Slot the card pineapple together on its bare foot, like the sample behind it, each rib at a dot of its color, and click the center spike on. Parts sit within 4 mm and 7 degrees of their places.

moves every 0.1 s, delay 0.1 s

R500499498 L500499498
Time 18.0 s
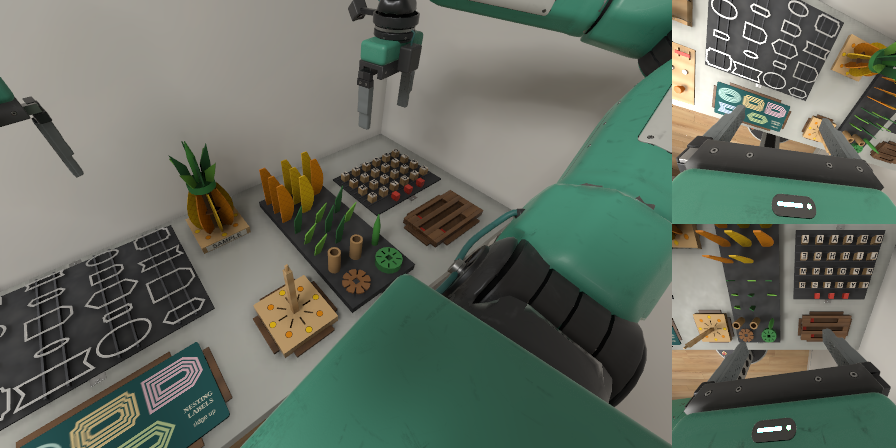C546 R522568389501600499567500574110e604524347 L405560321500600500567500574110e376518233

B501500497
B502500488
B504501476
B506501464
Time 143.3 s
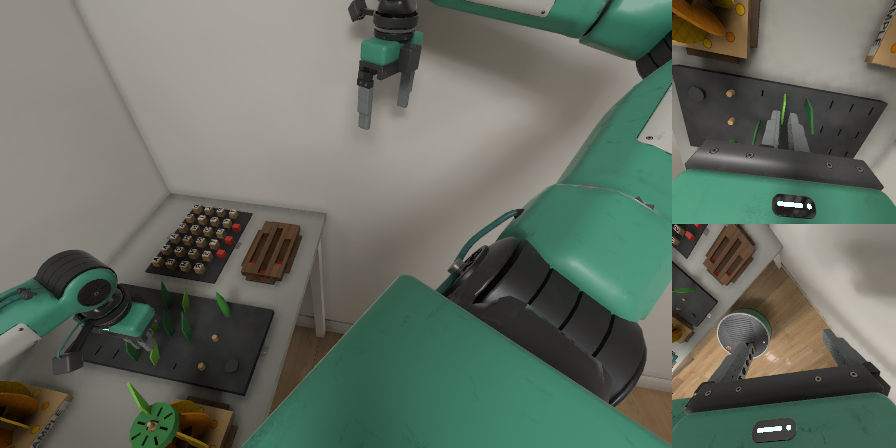C546 R522568389501600499567500574110e605525347 L408647312499600500402499518013e367583229

L501519499
L500518499
L500513499
L500507499
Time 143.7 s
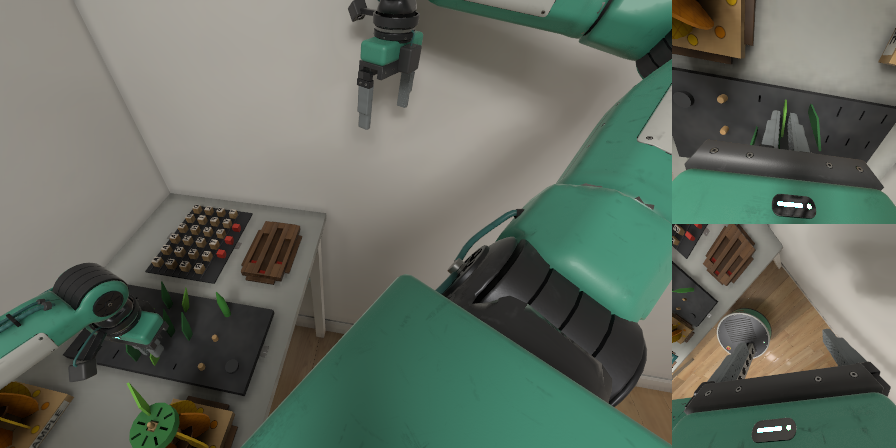C546 R522568389501600499567500574110e605525347 L408655313499600500402499518013e368587229

hold
hold
L500499499500500500487
hold
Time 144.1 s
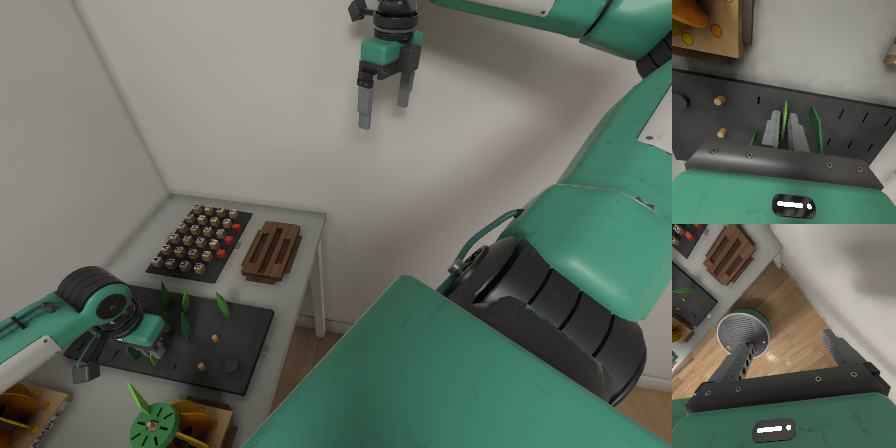C546 R522568389501600499567500574110e604525347 L408657313499600500402499518013e369588229

hold
hold
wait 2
L500490499
L500479498500498500500
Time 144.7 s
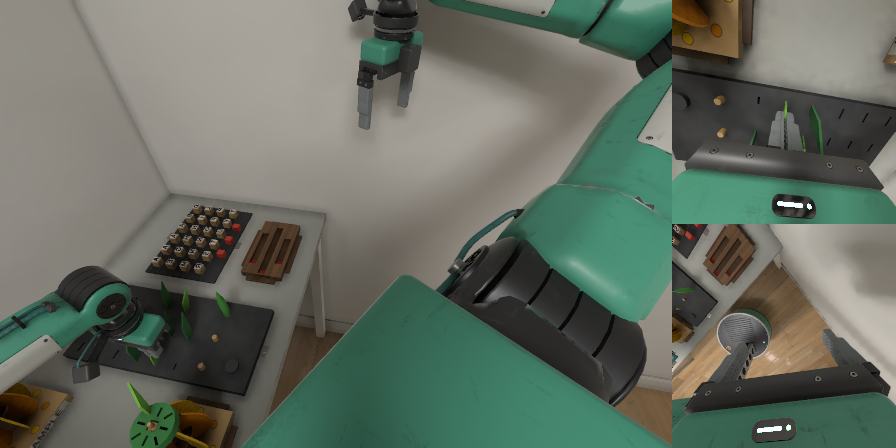C546 R522568389501600499567500574110e604525347 L408657313499600500402499518002e369588229

L500464494500491500500e494483498
L500453490500481500500e491478494
L499450484500468500500e490478490
L499455480499458500500
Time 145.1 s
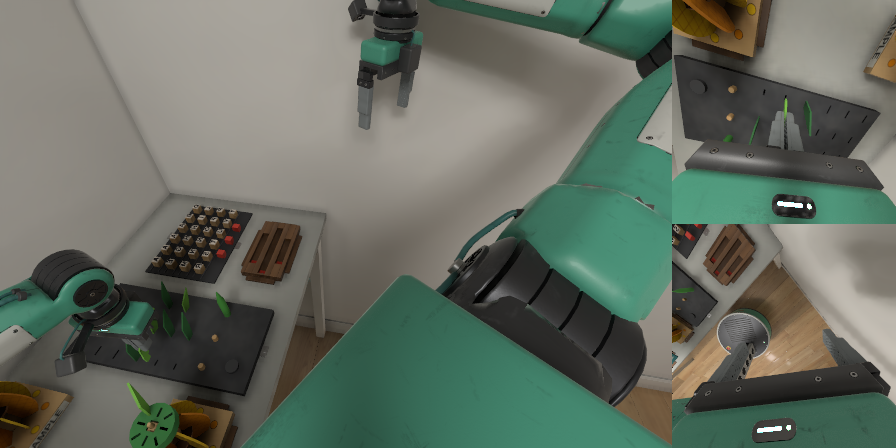C546 R522568389501600499567500574110e605525347 L408642311499600501400499503002e366581227

L500461477499453500500
L501466476499452500500
L502470475500453500500
L504472474500453500500
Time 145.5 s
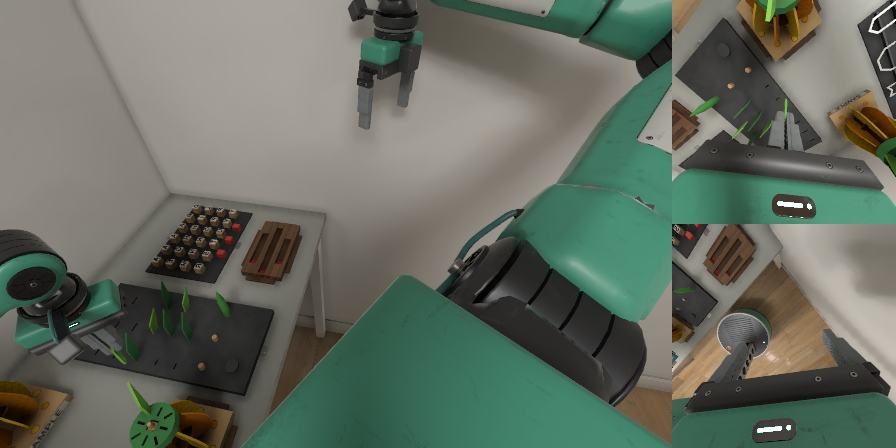C546 R522568389501600499567500574110e605525347 L408625302499600500420499440002e362575221

L506475473500452500500
L508477471499452499500e494492484
L513481468499453499500e494491484
L518486465500453500500e495496484
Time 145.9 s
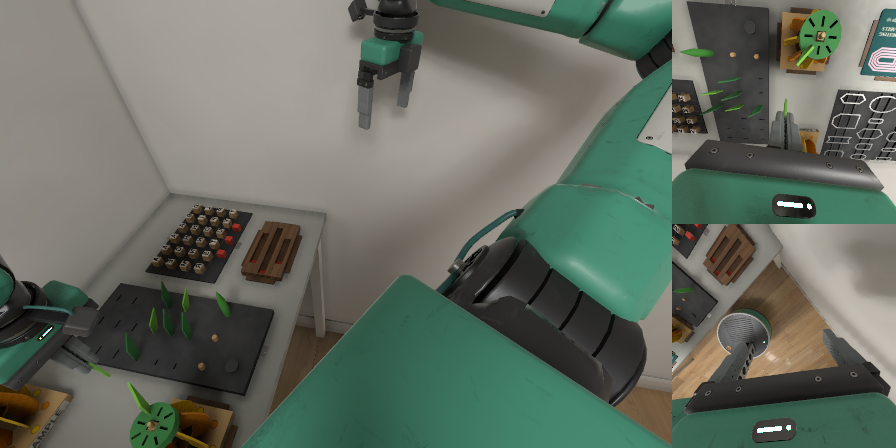C546 R522568389501600499567500574110e605525347 L410614290500600500480500402002e359573213

L526496463500453500500
L532505464499457500500
L530512473499472499500
L524515483500487499500
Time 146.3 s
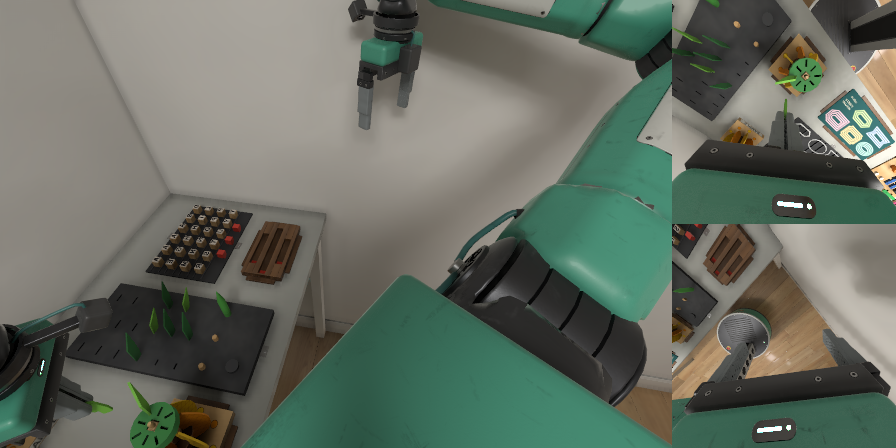C546 R522568389501600499567500574110e605525347 L421612275500600501547501412002e358573209

L514514491
L505510496500499500500
hold
L500501498
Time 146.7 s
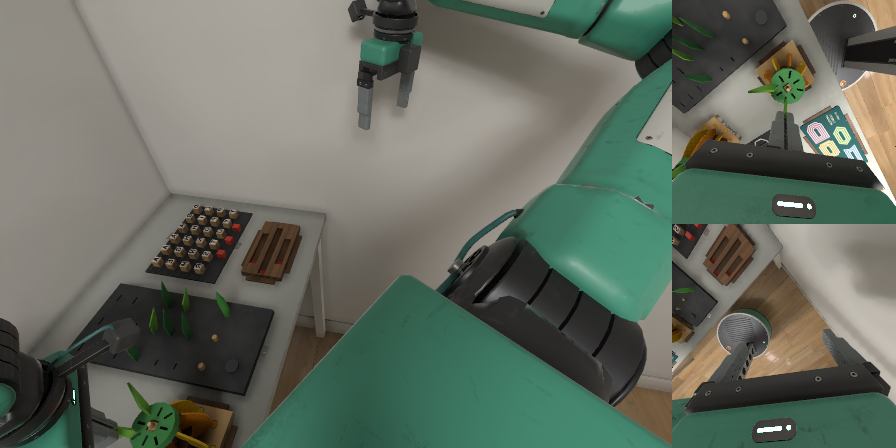C546 R522569389501600499567500574110e604525347 L428618271500600501557500418002e359577209

hold
L500500499
hold
L500501499
L500502499
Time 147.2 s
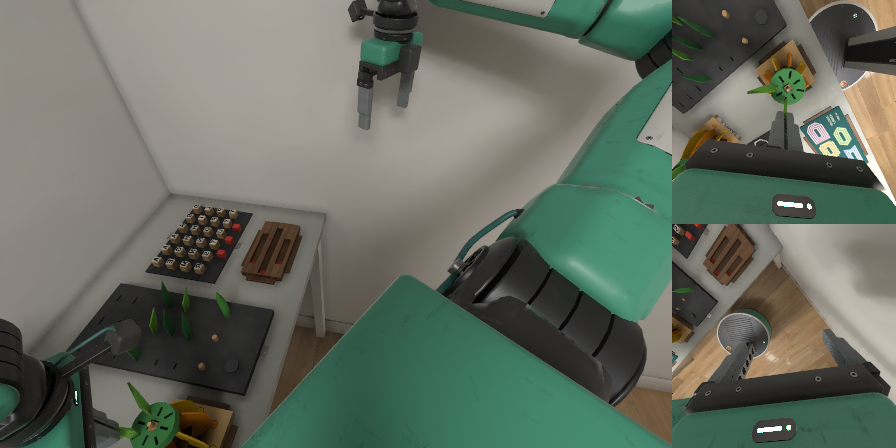C546 R522568389501600499567500574110e604525347 L428618271500600501557500418002e359577209

L500504499
L500505499
L500505498
L500505498
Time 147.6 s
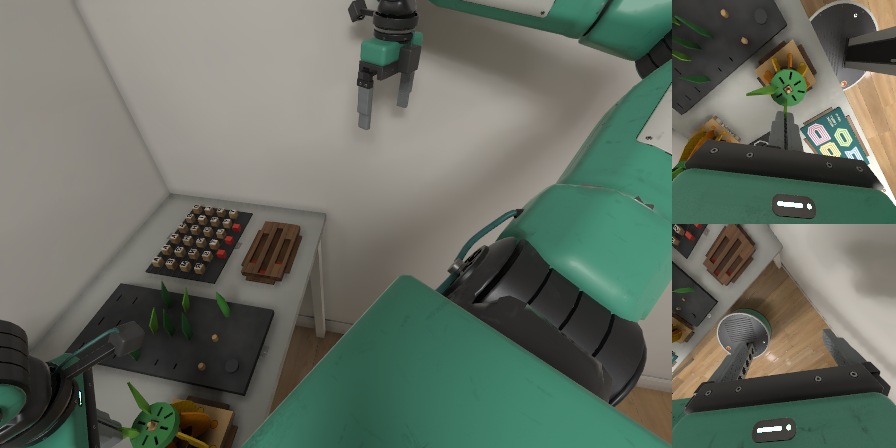C546 R522568389501600499567500574110e604525347 L428620271501600501557500418002e359579209

L500505498
L500505499
L500505499
L500504499
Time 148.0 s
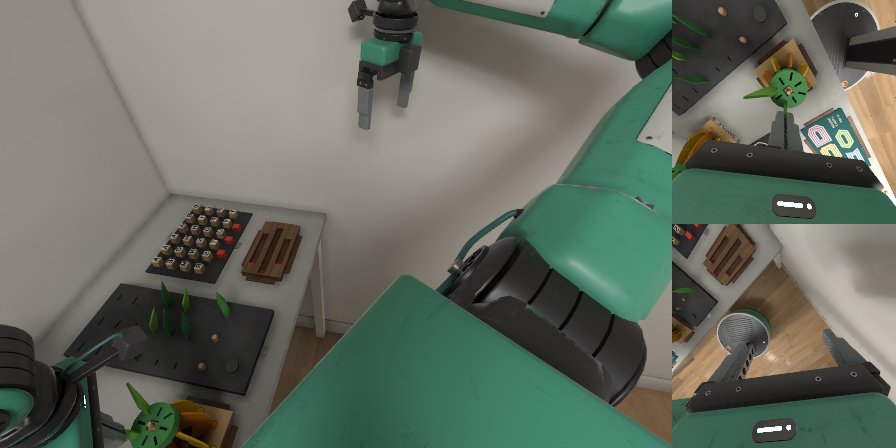C546 R522568389501600499567500574110e604525347 L427622271500600501557500418002e359580209

hold
hold
L500499499500500500509
L500499499500500500510
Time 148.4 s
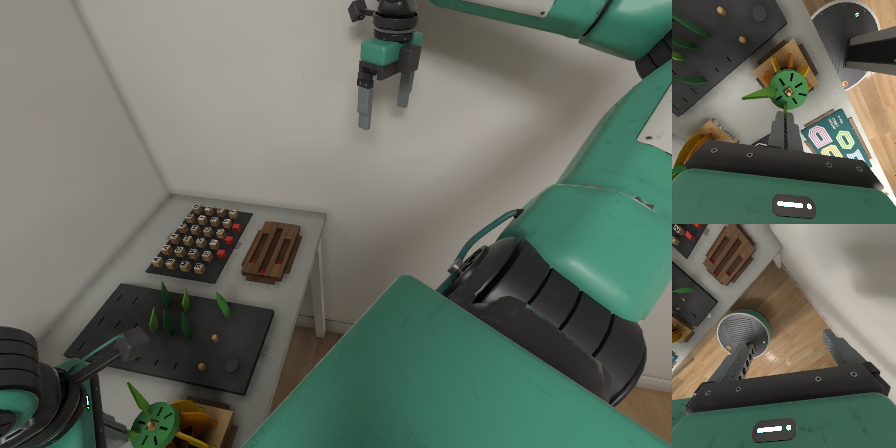C546 R522569389501600499567500574110e604525347 L427623271501600501557500418002e359580208

L500499498500500500507
hold
hold
hold
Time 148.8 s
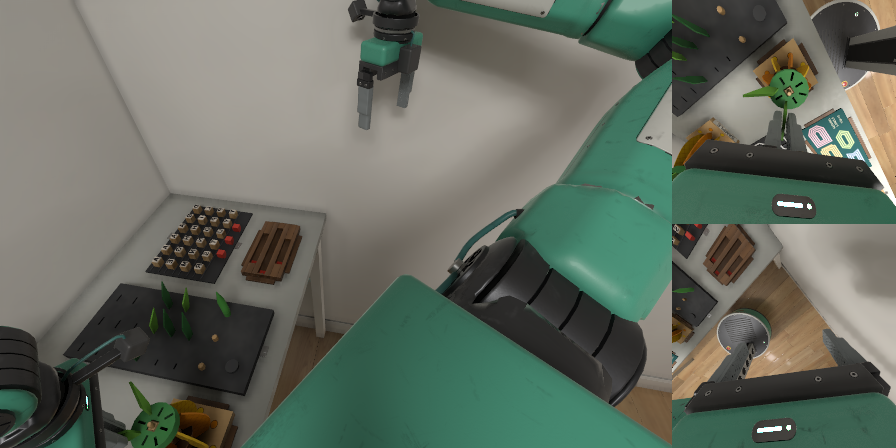C546 R522568389501600499567500574110e604525347 L427623271501600501557500418008e359580208

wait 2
L500489499
L500478499
L499469502
L498466508500499500500
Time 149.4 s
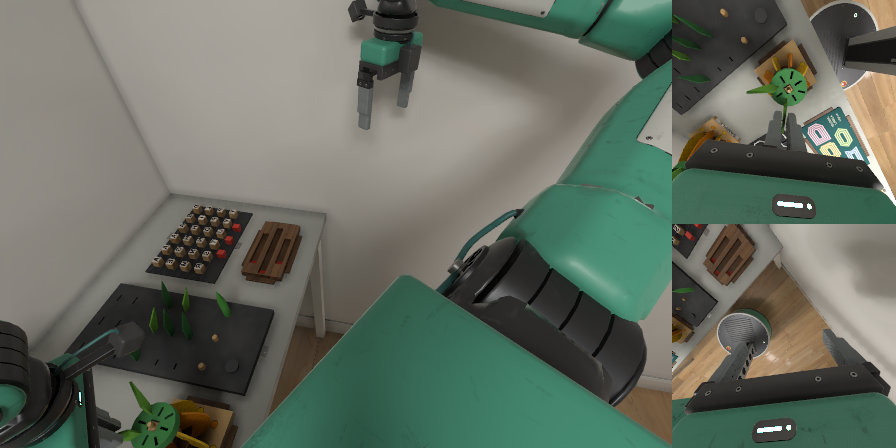C546 R522568389501600499567500574110e605525347 L427618271501600501557500418008e359578209

L493476525500494500500
L488493542500488500500
L484511552500482500500
L483524555500477500505e512508529
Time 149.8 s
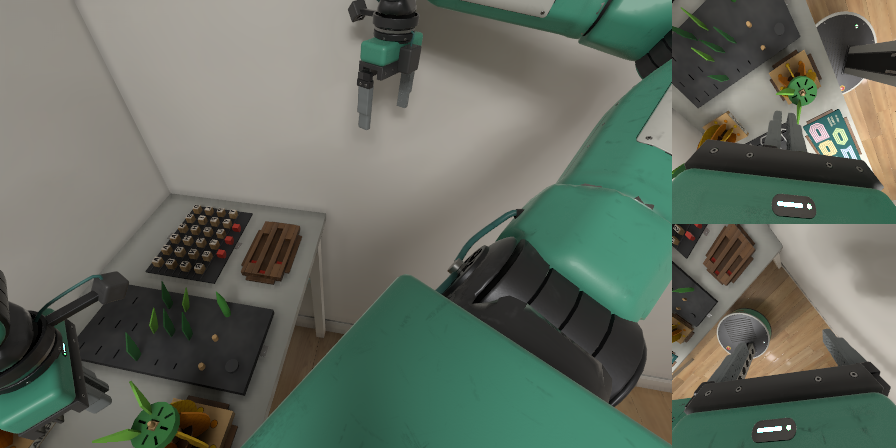C546 R522568389501600499567500574110e604525347 L424609282501600500564500423008e360572217

L483532555500474501500
L484536552501473501500
L485541549501474501500
L486544546501476501500
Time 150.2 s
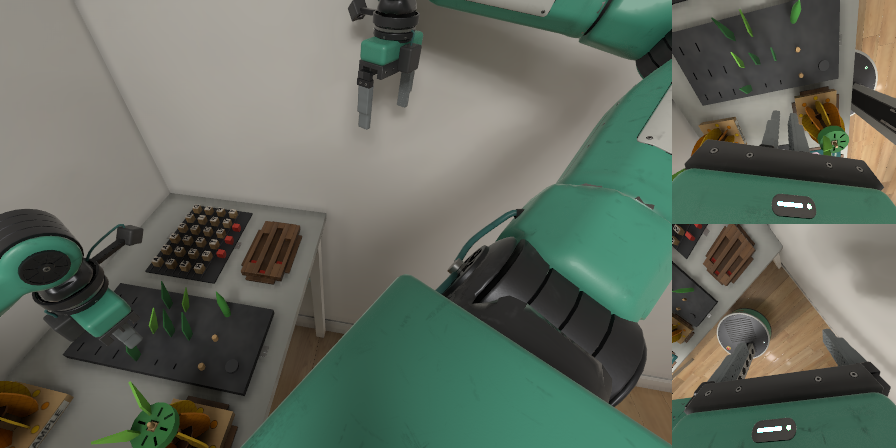C546 R522568389501600499567500574110e604525347 L417621306501600500588499452013e366577229

L487544541501480501500
L489543534501485500500
L494534520501492500500
L497523508
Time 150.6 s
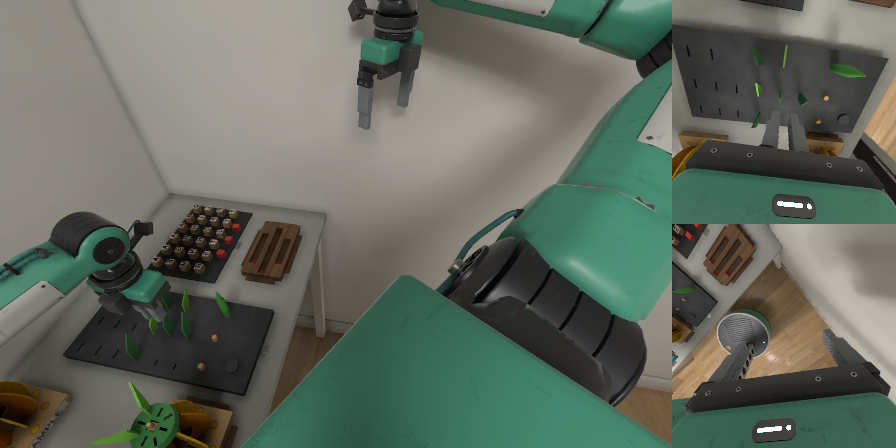C546 R522568389501600499567500574110e604525347 L411640325501600499598499480013e374586239

L499511502
hold
hold
hold
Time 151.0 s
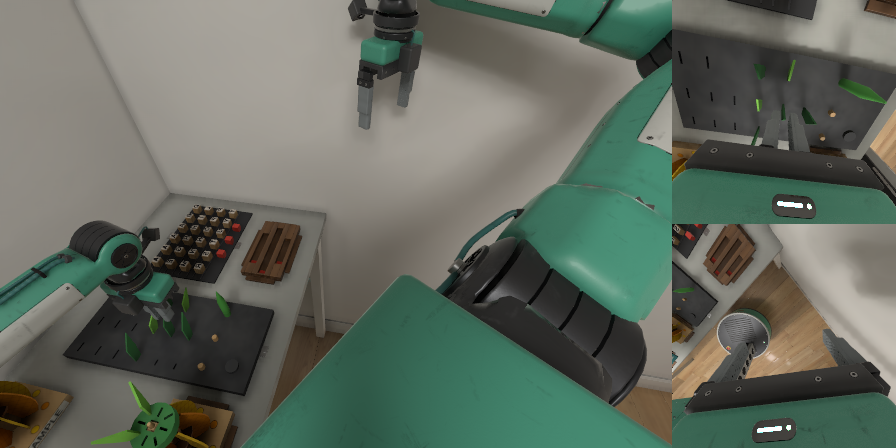C546 R522568389501600499567500574110e604525347 L410646327501600500598499482013e376590241

L500507498
L499515498e502504501
L499519498
L500518499
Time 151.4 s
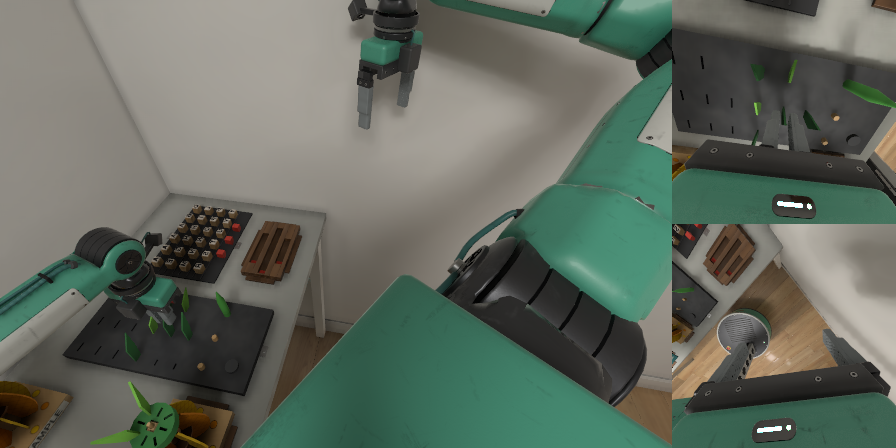C546 R522568389501600499567500574110e604525347 L410651327500600500598500482013e376591240

L501513499
L500507499
hold
L500500498
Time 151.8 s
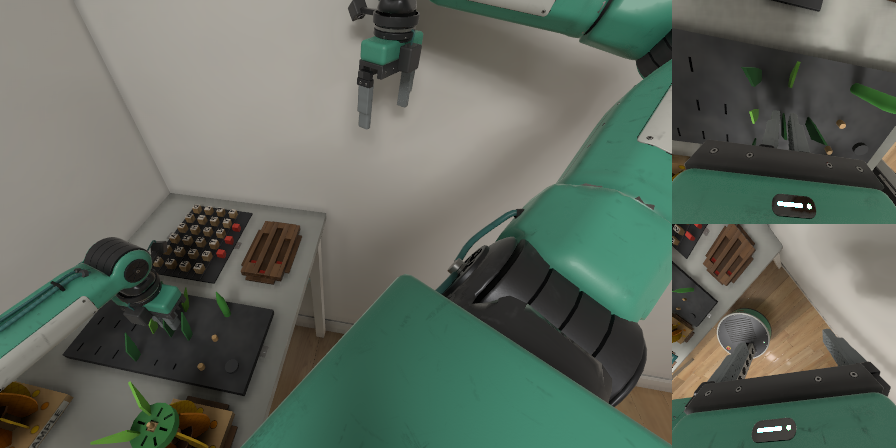C546 R522568389501600499567500574110e604525347 L410656327501600500598499482013e377593240

L500499499501500500487
hold
hold
hold
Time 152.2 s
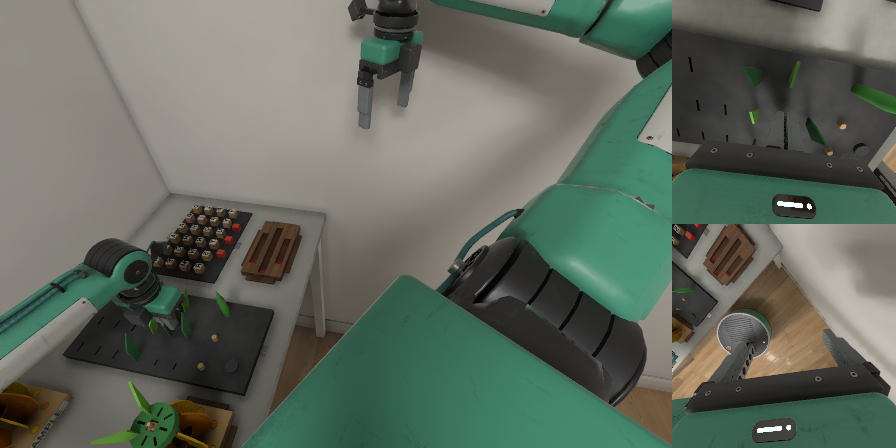C546 R522568389501600499567500574110e604525347 L410656327501600501598500482002e377594240

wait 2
L500489498
L501477497
L505462494500503500500
L510451488500508500500
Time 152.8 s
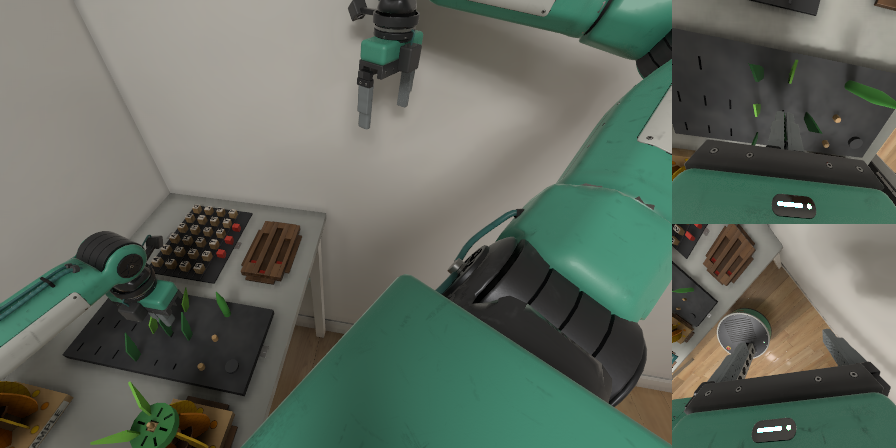C546 R522568389501600499567500574110e604525347 L410652327500600501598500482002e376592240

L517445479500514500500e489472497
L523447470499520500500
L529450463499524500500
L532456459499526499500
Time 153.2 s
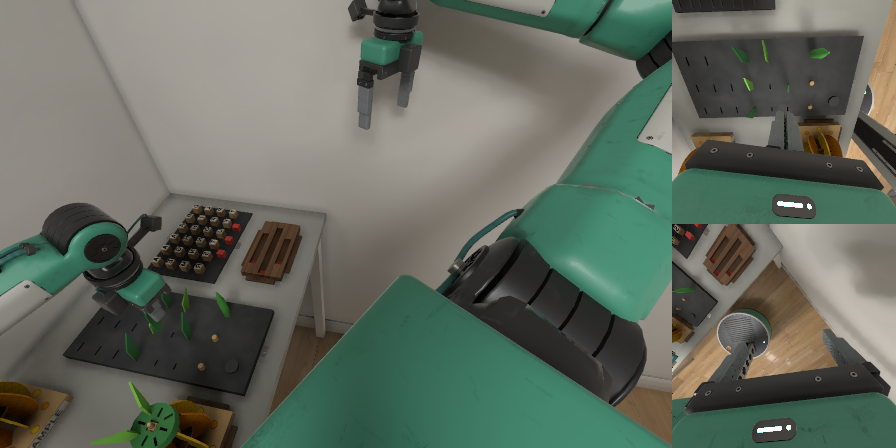C546 R522568389501600499567500574110e604525347 L419627317500600501591500459002e371581237

L533461455500527499500
L534468451500527500500
L533480446499524500500e492476492
L531492445499519500500e491478490
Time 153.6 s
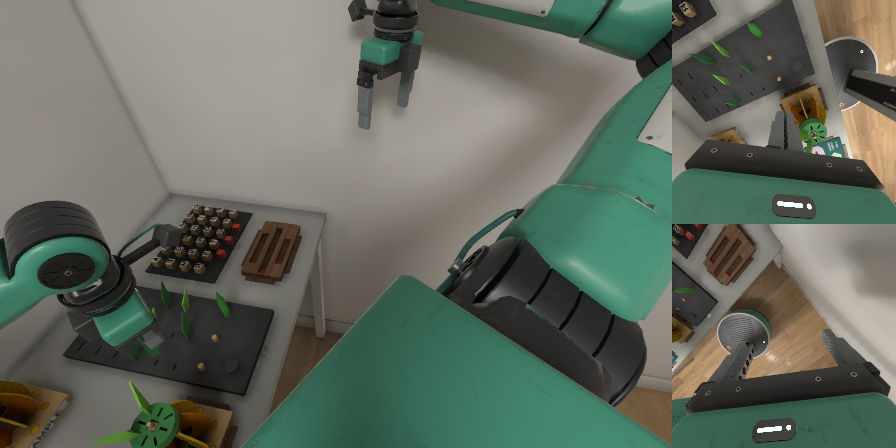C546 R522568389501600499567500574110e604525347 L433612297500600502568501427002e368574234

L522506455499512499500e496496491
L513517468499506499500e497510491
L505518483
L501512493
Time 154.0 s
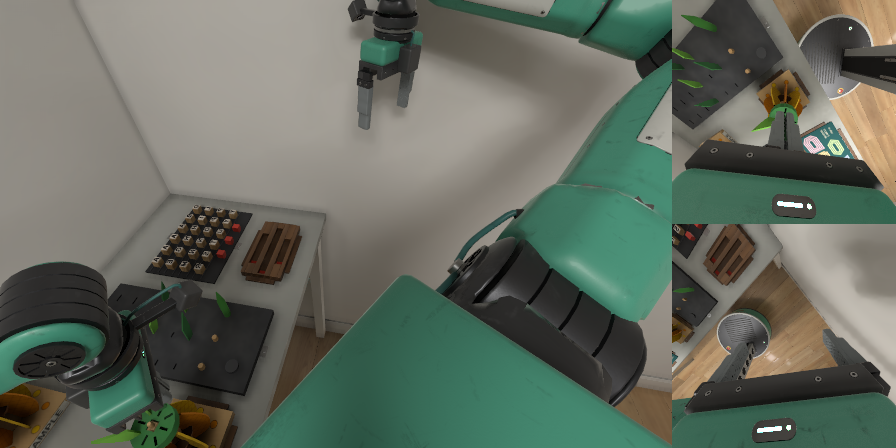C546 R522568389501600499567500574110e604525347 L441616281500600501556501417002e365570230

L501505498
L501501499
hold
hold
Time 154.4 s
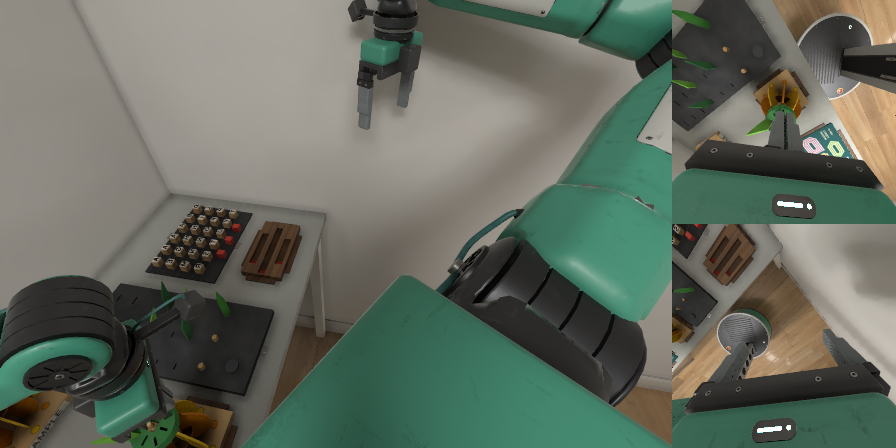C546 R522568389501600499567500574110e604525347 L442618280500600500556500417002e365572229

hold
L500501499500501500500
L500502499500502500500
L501504498
L501505498
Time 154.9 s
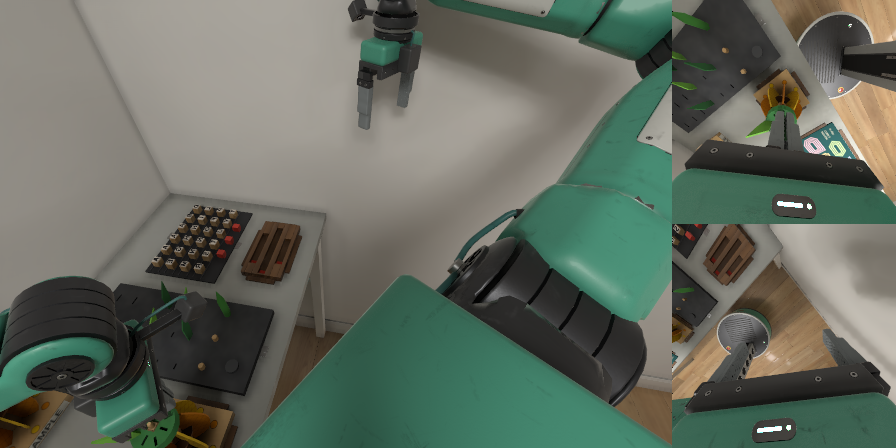C546 R522568389501600499567500574110e604525347 L442619281500600500555500416002e365573229

L500505498
L500505499
L500505499
L500505498
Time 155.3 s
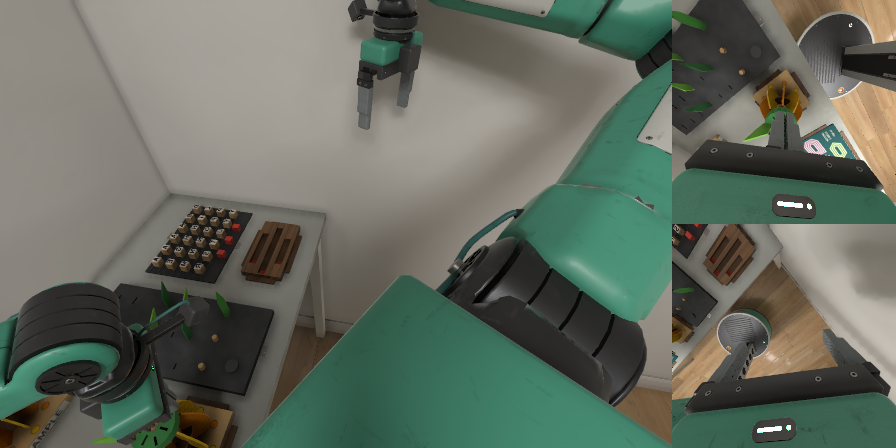C546 R522568389501600499567500574110e604525347 L442621281500600500555500416002e365574229

L500506498
hold
hold
L500500499
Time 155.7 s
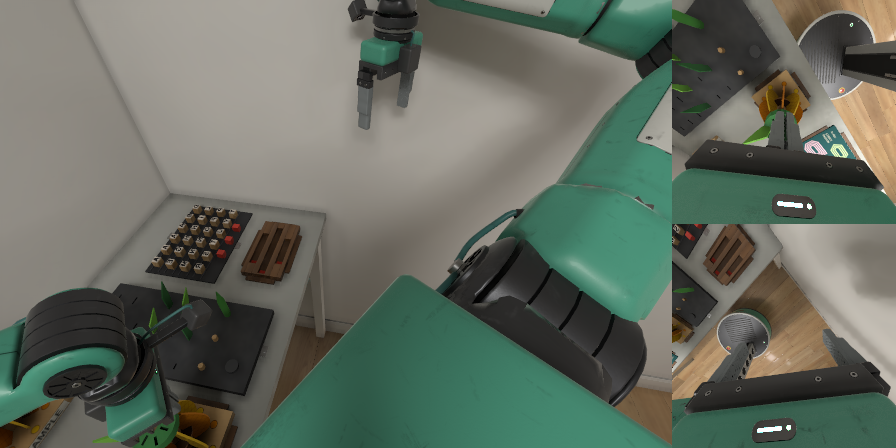C546 R522568389501600499567500574110e604525347 L442623280500600500555500416002e365575228

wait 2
L500500499500500500509
L500499499500500500510
L500499498501500500507
L500499498
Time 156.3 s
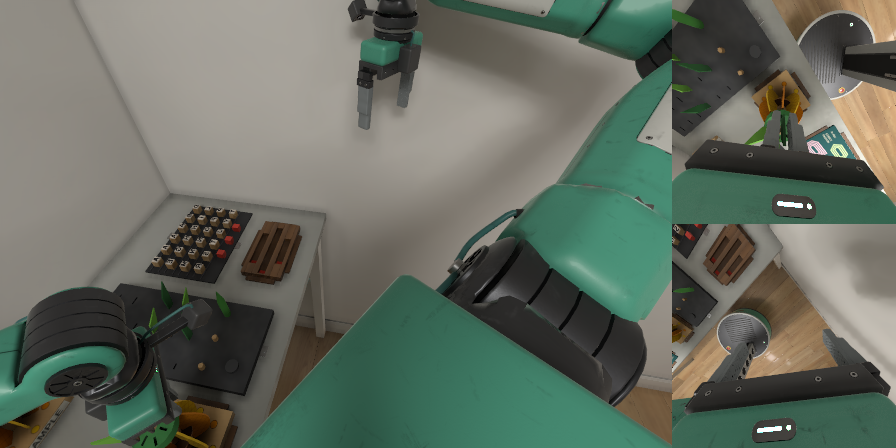C546 R522568389501600499567500574110e604525347 L442623281500600500555500416012e365575229

L500499499500500500500
L500499499
hold
hold
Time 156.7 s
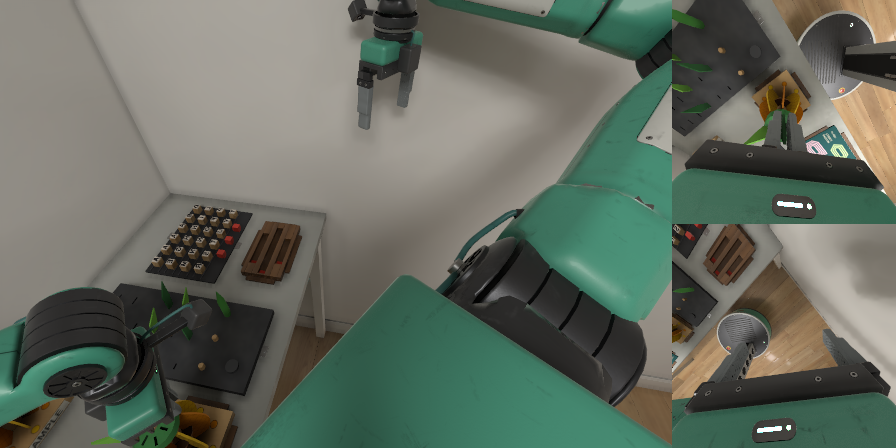C546 R522568389501600499567500574110e604525347 L442623281500600500555500416009e365575228

L500490498
L500480499
L499474501
L497473506
